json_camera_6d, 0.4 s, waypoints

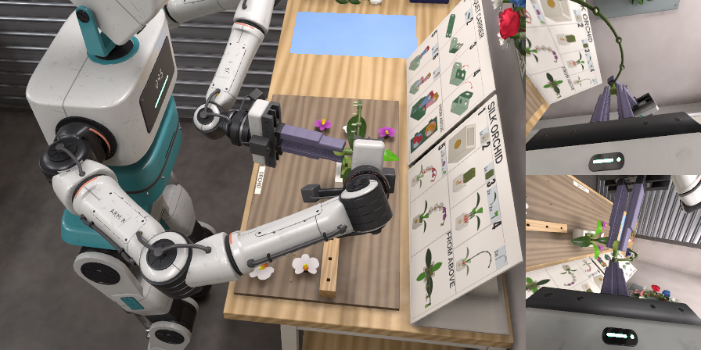R 187 -39 1100, 16 -32 93, 3 -94 -33, 0. L 137 -45 1109, 92 23 -31, -7 -68 -73, 15. Base. Camera 1149, -6 -66 -75
{"right": {"position": [0.187, -0.039, 1.100], "rotation": [-0.988, -0.075, 0.138, 0.026, -0.943, -0.331], "gripper": 0.000}, "left": {"position": [0.137, -0.045, 1.109], "rotation": [0.379, -0.690, 0.616, -0.067, -0.684, -0.726], "gripper": 0.015}, "base": [0.000, 0.000, 0.000]}

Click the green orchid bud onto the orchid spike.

{"right": {"position": [0.183, -0.041, 1.101], "rotation": [-0.990, -0.066, 0.123, 0.023, -0.945, -0.325], "gripper": 0.000}, "left": {"position": [0.147, -0.047, 1.108], "rotation": [0.379, -0.693, 0.613, -0.068, -0.682, -0.728], "gripper": 0.009}, "base": [0.000, 0.000, 0.000]}
